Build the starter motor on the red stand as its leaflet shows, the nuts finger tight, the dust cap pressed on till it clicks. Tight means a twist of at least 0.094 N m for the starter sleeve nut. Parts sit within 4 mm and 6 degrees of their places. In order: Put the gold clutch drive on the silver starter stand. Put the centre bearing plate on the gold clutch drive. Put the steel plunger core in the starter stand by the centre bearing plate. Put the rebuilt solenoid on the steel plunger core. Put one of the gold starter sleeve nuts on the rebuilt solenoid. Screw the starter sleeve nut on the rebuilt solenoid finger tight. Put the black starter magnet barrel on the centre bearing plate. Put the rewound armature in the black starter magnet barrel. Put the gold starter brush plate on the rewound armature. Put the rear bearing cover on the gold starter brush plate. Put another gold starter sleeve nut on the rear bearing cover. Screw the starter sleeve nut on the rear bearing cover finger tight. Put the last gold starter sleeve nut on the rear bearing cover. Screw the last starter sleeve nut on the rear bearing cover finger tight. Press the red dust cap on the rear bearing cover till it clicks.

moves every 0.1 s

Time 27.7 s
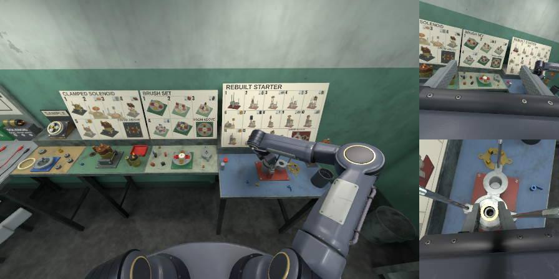C545 R587664371555582515525500403030e605587310 L408575280531507595594480471110e457566185 E500545

R500505499
R500502500
hold
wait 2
R500500499500500501510
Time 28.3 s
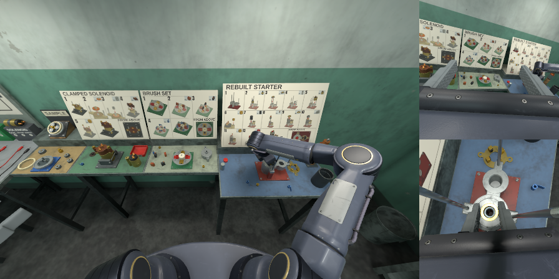C545 R587666371555582514525500403030e605588311 L408575280531507595594480471110e457566185 E500545

R500500499500500501509
hold
hold
hold
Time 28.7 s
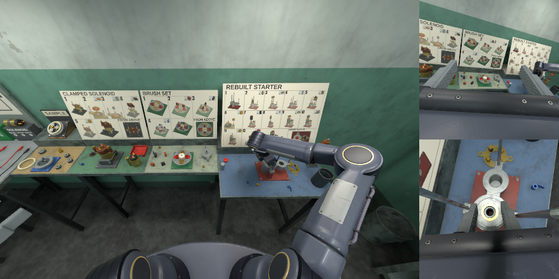C545 R587666371555582514525500403040e605588311 L408575280531507595594480471110e457566185 E500545

hold
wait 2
R499489500
R496479500500498500508
R483473500501493500500
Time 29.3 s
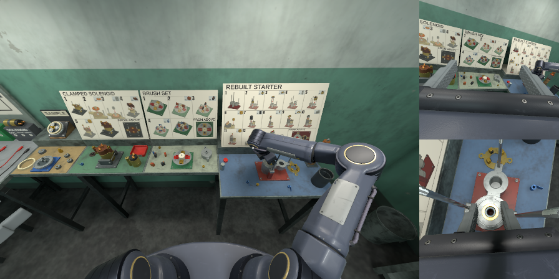C545 R586662371555583515526500403039e605586310 L408575280531507595594480471110e457566185 E500545

R470476500500487500500e494488499
R461482501500482501500e492493503
R460490501499481501500e491496505
R459496501499481501500e489498507
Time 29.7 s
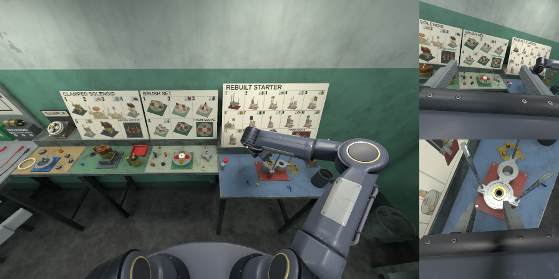C545 R573655372549583526547500412047e602582310 L408575280531507595594480471110e457566185 E500545

R458498501499480501500e489500508
R459500501500481501500e490502508
R459501500500481501500e489503509
R457503500499480501500e488504510
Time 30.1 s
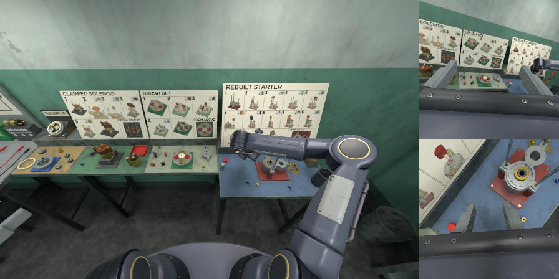C545 R556655372540584538569500428047e597583314 L408575280531507595594480471110e457566185 E500545

R458503500499480501500e488504510
R459505500499481501500e487506511
R459506500499481500500e487506511
R459508500499481500500e486509512
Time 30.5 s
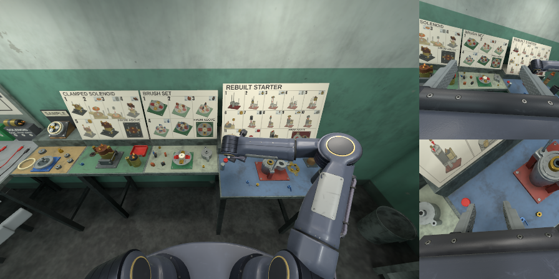C545 R539657373527585546586500449047e592585318 L408575280531507595594480471110e457566185 E500545

R460512499499481501500
R465519499499483501500
R470525499499486500500
R482524500500492500500
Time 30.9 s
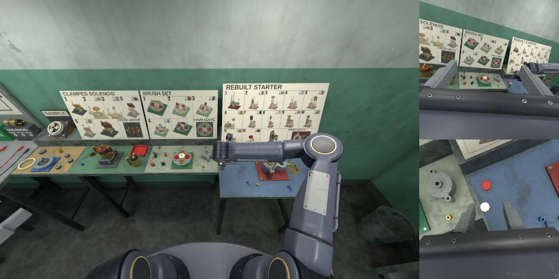C545 R525663373516585549595499469047e586590323 L408575280531507595594479471110e457566185 E500545

R493519500
R500510499500499501500
hold
hold
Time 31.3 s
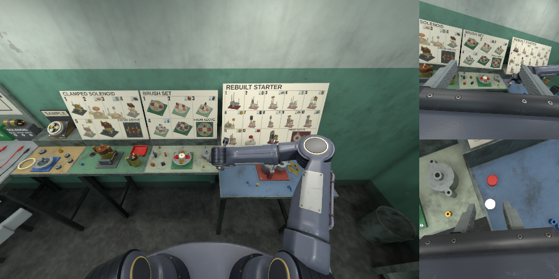C545 R522670373513586550597500474047e585593325 L408575280531507595594479471110e457566185 E500545

hold
R502504505
R504510510
R505517510
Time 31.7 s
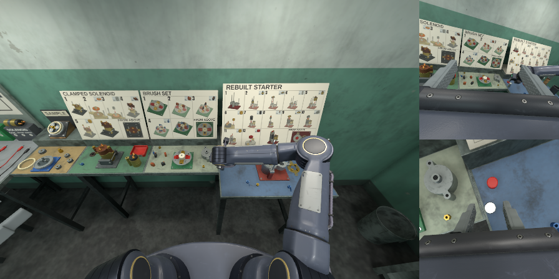C545 R523671375513586550597500474047e585594325 L408575280531507595594479471110e457566185 E500545

R504519507e501516504
R502515503
R501509501
R500503500
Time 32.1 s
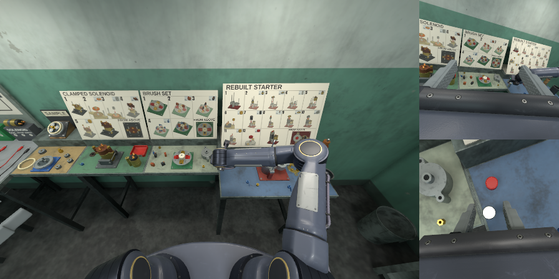C545 R524678377513586550597500474047e585599326 L408575280531507595594479471110e457566184 E500545

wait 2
R500500499500500500460
R500500499500500500460
R500499499500500500460
hold
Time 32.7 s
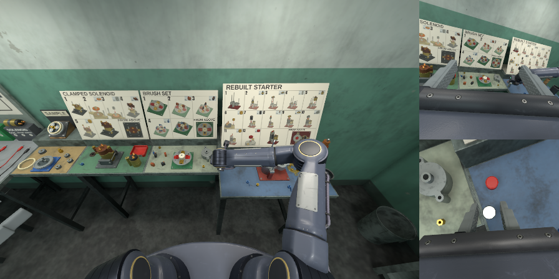C545 R524678377513586550597500474030e585599327 L408575280531507595594479471110e457566185 E500545

R500499500500500500463
hold
hold
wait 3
R501494499
